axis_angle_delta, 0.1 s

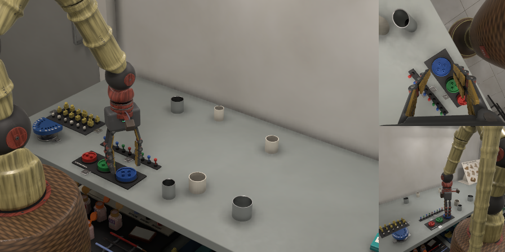R 378 -64 53, -1 0 -100, -85 53 1, 66. Base. Camera -763 -1096 1063, 71 50 -50, 58 -82 0

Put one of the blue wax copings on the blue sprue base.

position: 2.1 3.5 1.1; rotation: 0.00 0.01 1.00 4.5; gripper: 2.7
base: 0.0 0.0 0.0
